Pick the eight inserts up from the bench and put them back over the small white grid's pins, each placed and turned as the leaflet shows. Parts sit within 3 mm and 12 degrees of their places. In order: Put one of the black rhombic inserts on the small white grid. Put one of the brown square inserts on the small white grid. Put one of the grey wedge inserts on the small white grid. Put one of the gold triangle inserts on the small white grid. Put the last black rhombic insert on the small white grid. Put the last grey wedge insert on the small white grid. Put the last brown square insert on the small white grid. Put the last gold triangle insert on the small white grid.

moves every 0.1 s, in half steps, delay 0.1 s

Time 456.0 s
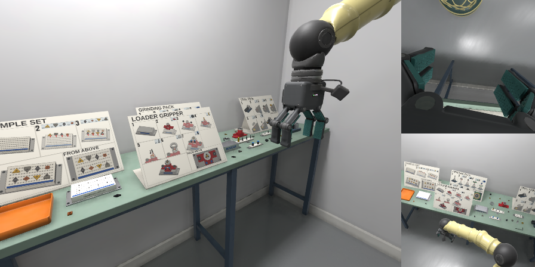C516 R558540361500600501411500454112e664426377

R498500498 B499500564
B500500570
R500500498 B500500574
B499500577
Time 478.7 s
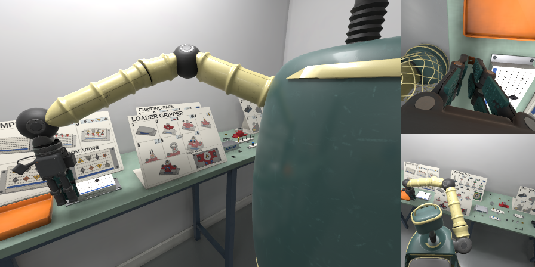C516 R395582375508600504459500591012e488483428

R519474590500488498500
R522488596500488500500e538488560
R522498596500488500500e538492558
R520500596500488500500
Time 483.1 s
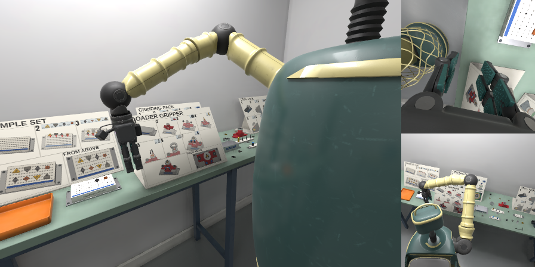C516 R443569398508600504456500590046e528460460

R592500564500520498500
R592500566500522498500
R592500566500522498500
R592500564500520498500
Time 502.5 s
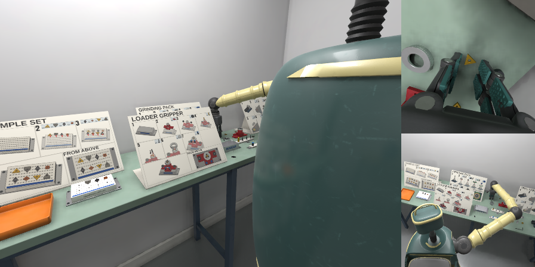C516 R524597560507600507429500570032e622507502

R500502500500500498489
hold
R500502498
hold
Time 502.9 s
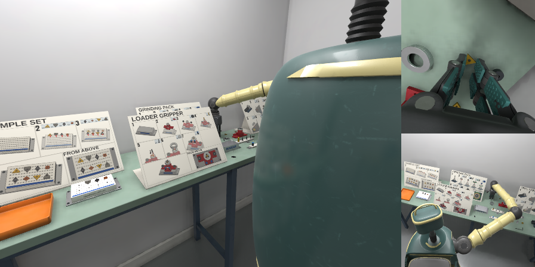C516 R524597560507600506429500570018e622507502

R502498498
R503480495
R505454493
R509422484
R516404475
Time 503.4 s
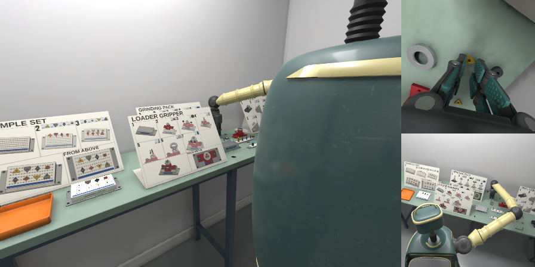C516 R525590559507600507429500570018e625504501

R523396469
R524396465
R525398463500502498500
R525400461
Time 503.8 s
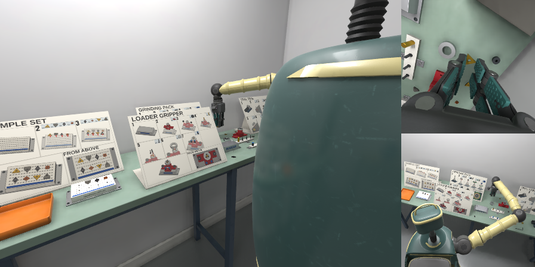C516 R530569553507600507429500570018e635499497

R522404453500502498500
R512412445500502498500
R473440442500502498500
R430470442500502498500
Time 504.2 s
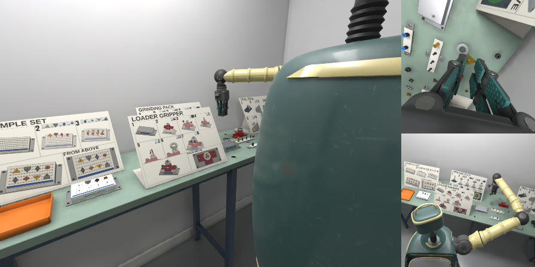C516 R533549542507599508430499571018e639495494

R405490441500502498500e427464510
R403496439500502498500
R407496438500502500500
R409496440500502502500
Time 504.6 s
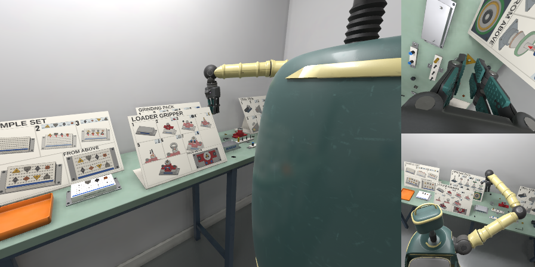C516 R513547530510599508431501573018e622486496

R409500438500502502500
R407500438500502500500
R409498438500502500500
R410498436
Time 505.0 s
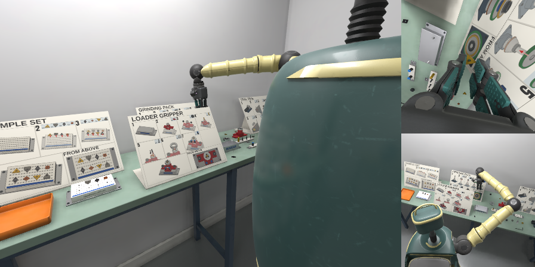C516 R496547519510599508432501574018e608481496

R410498436500502502500
R411498438500504500500
R410500436e412488486
R410500436e411490484
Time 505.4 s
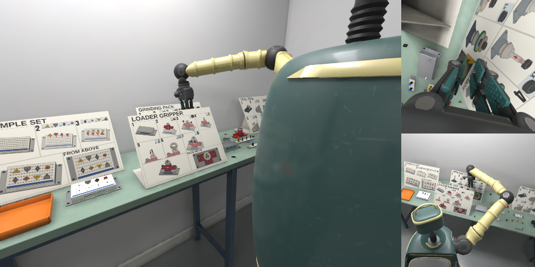C516 R477547506510599508434501575018e589475493

R412500435502502502500e413490480
R412498435e410490476
R410500434500502500500e409492472
R412500433500502500500
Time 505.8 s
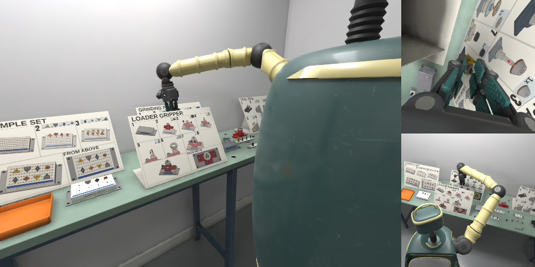C516 R457547492511599509435500576018e569473489

R414502435500502500500
R414500433
R414500433500502500500
R414500433
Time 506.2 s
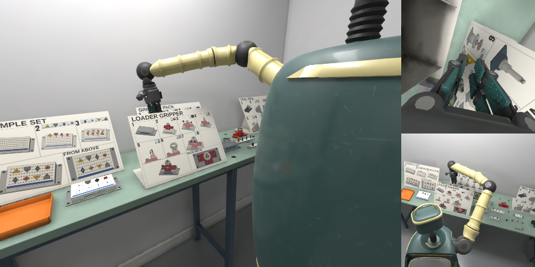C516 R438547478512599509436501577018e549472482

R414502431502502502500
R416502431502502502500
R417502430502502500500
R417502428500502500500
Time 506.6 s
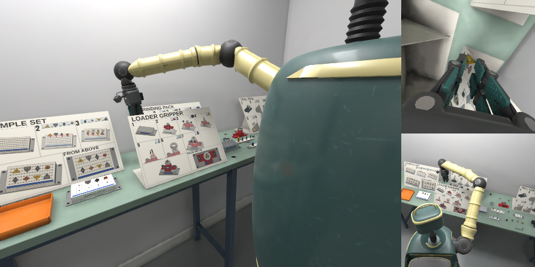C516 R419547464512599509437500578018e530473471

R419502426500502500500
R423504425
R424506423502502502500
R428506420
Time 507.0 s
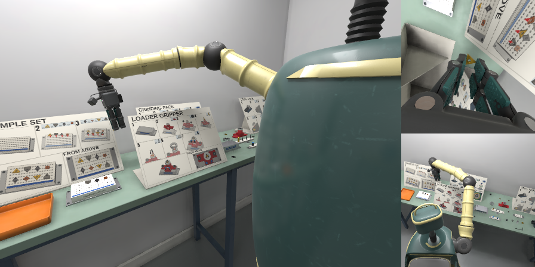C516 R401548448513599509439501579018e511477458

R435510415500502500500
R442516411500502500500
R458528406
R476540407502502500500
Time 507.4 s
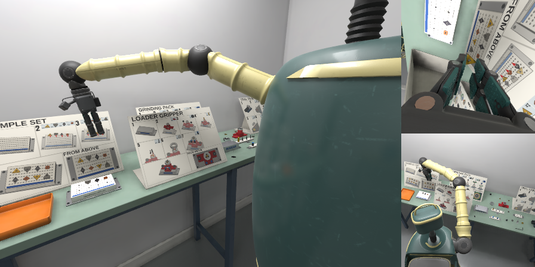C516 R386550430514599509440501580018e496483443

R492558416
R503574428500502500500e482516479
R507588442500504500500
R507592452
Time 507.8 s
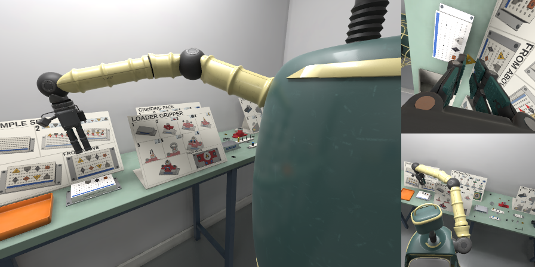C516 R383565410515598511441500581018e488488434

R505586464
R504572477
R504552487500502500500
R502536491
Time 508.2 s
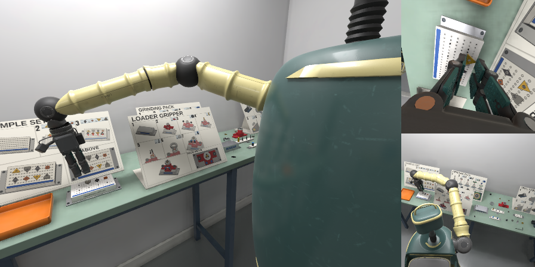C516 R384581404515598511442500581018e486494434

R501518496
R500506500
hold
R500498500
